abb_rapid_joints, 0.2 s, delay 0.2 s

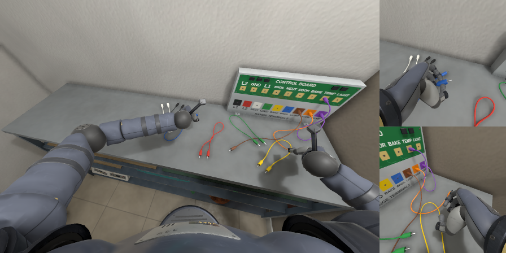R joints -43 61 21 135 8 -83 136, 379 -481 92, 57 0 -82, 0 -100 0, 13, tips 17 27 106, 17 67 108, 7 43 74, -10 40 66, -22 39 59. L joints 64 18 -87 94 18 -68 124, 598 -53 76, 24 -52 -82, -91 -42 0, 1, tips 18 -37 105, 18 -60 107, 7 -45 62, -10 -44 55, -22 -42 50. Torso joints 751. Base. Head -2 52. Camera 125 -3 596, 62 -2 -79, -3 -100 0
T_ROB_R: MoveAbsJ [-43.3,61.3,20.7,135.3,8.0,-83.1,136.5], vmax, fine, tool0;
T_ROB_R: g_MoveTo 13.0;
T_ROB_R: Set_thumb [17.0,27.3,106.2];
T_ROB_R: Set_index [17.2,67.5,107.9];
T_ROB_R: Set_middle [6.6,43.0,73.6];
T_ROB_R: Set_ring [-9.8,40.1,66.2];
T_ROB_R: Set_little [-21.5,38.7,59.5];
T_ROB_L: MoveAbsJ [63.8,18.4,-86.5,94.3,17.9,-68.0,123.5], vmax, fine, tool0;
T_ROB_L: g_MoveTo 0.5;
T_ROB_L: Set_thumb [17.9,-37.2,105.2];
T_ROB_L: Set_index [18.1,-60.1,107.2];
T_ROB_L: Set_middle [6.5,-45.5,61.9];
T_ROB_L: Set_ring [-10.4,-43.6,55.1];
T_ROB_L: Set_little [-22.4,-41.9,50.3];
Set_torso [751.0];
Set_base [0.0,0.0,0.0];
Set_head [-1.9,51.8];

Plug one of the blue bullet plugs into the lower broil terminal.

T_ROB_R: MoveAbsJ [-43.3,61.3,21.0,135.4,8.2,-83.2,136.4], vmax, fine, tool0;
T_ROB_R: g_MoveTo 13.2;
T_ROB_R: Set_thumb [17.7,27.0,106.2];
T_ROB_R: Set_index [17.2,67.1,107.7];
T_ROB_R: Set_middle [6.6,43.2,73.1];
T_ROB_R: Set_ring [-9.8,40.2,66.0];
T_ROB_R: Set_little [-21.3,38.7,59.5];
T_ROB_L: MoveAbsJ [66.0,26.8,-88.7,98.7,26.6,-51.7,108.9], vmax, fine, tool0;
T_ROB_L: g_MoveTo 0.0;
T_ROB_L: Set_thumb [19.5,-48.9,99.1];
T_ROB_L: Set_index [20.5,-48.0,100.8];
T_ROB_L: Set_middle [6.5,-45.4,62.0];
T_ROB_L: Set_ring [-10.6,-43.9,54.8];
T_ROB_L: Set_little [-22.1,-41.8,50.6];
Set_torso [750.1];
